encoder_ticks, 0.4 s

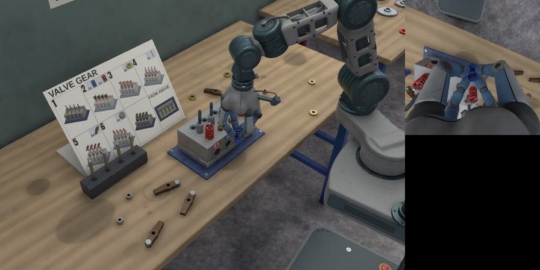R joints 34 -82 13 104 0 62 -10, 444 180 160, 0 1 -100, 52 85 1, 24, tips 0 -22 156, 22 0 157, 0 21 157, -21 0 157. Torso joints 583. Base. Camera -34 1019 996, 44 -60 -67, -81 -58 -1
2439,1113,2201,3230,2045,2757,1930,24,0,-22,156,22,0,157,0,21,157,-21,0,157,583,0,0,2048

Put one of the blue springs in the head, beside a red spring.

2402,1251,2224,3069,2047,2898,1827,9,0,-13,153,8,0,150,0,7,149,-6,0,150,583,0,0,2048
